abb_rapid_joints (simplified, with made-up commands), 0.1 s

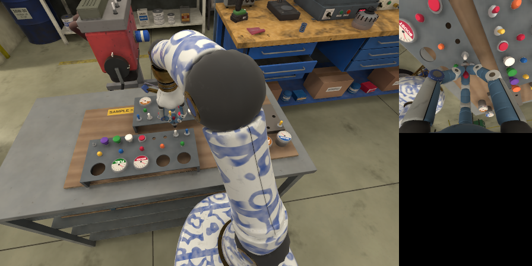R joints -39 21 -21 97 8 64 74, 478 167 1024, -1 0 -100, 51 -86 0, 3, tips 0 -9 146, 9 5 146, -8 4 146. Torso joints 526. Base. Camera 13 140 1542, 60 -9 -80, -14 -99 0
MoveAbsJ [-38.7,20.8,-21.4,97.5,8.3,63.7,74.0], v10, fine, tool0;
g_MoveTo 2.7;
Set_thumb [0.0,-9.2,145.5];
Set_index [8.8,4.9,146.3];
Set_middle [-7.6,4.4,145.9];
Set_torso [525.9];
Set_base [0.0,0.0,0.0];

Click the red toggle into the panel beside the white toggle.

MoveAbsJ [-42.9,25.0,-22.1,96.7,10.8,60.7,76.3], v300, fine, tool0;
g_MoveTo 16.5;
Set_thumb [0.0,10.2,133.1];
Set_index [-17.0,-10.1,126.1];
Set_middle [17.0,-9.6,126.0];
Set_base [0.1,0.0,0.0];
